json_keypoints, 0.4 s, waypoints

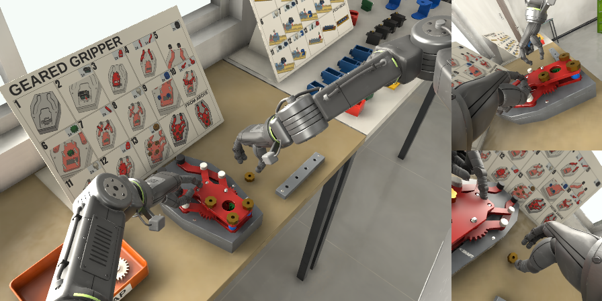R 498 -191 55, 0 0 -100, 99 -10 0, 32, tips 13 17 105, 20 60 106, 5 61 105, -8 33 55, -18 33 50. L 539 -17 53, -21 -26 -94, -21 95 -21, 0, tips 28 -65 79, 25 -94 101, 5 -34 54, -8 -31 50, -18 -31 46. Base. Camera 199 316 701, 40 -56 -72, -80 -59 1
{"right": {"points": [498.0, -190.9, 175.3, 472.0, -188.3, 55.3, 523.3, -193.7, 55.2], "thumb": [12.7, 16.6, 104.7], "index": [19.7, 60.5, 105.5], "middle": [5.4, 61.1, 105.3], "ring": [-8.0, 33.5, 55.5], "little": [-17.9, 33.1, 50.3]}, "left": {"points": [564.5, 13.8, 166.3, 537.1, -7.6, 51.0, 541.3, -26.7, 55.3], "thumb": [27.8, -65.3, 79.2], "index": [24.9, -93.6, 101.0], "middle": [4.5, -33.8, 53.7], "ring": [-8.3, -31.3, 49.5], "little": [-18.5, -31.3, 45.9]}, "base": [0.0, 0.0, 0.000]}

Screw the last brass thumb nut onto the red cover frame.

{"right": {"points": [497.4, -191.2, 158.5, 474.7, -189.2, 38.6, 519.2, -193.8, 38.5], "thumb": [12.8, 22.2, 103.8], "index": [19.7, 57.0, 105.1], "middle": [5.4, 57.5, 105.0], "ring": [-8.9, 33.5, 55.5], "little": [-17.9, 32.1, 50.2]}, "left": {"points": [564.3, 14.0, 163.2, 536.8, -7.1, 47.9, 541.0, -26.2, 52.1], "thumb": [27.7, -65.9, 79.8], "index": [24.1, -93.1, 101.7], "middle": [4.5, -33.8, 53.5], "ring": [-7.9, -31.5, 49.8], "little": [-18.3, -31.4, 46.3]}, "base": [0.1, 0.0, 0.000]}
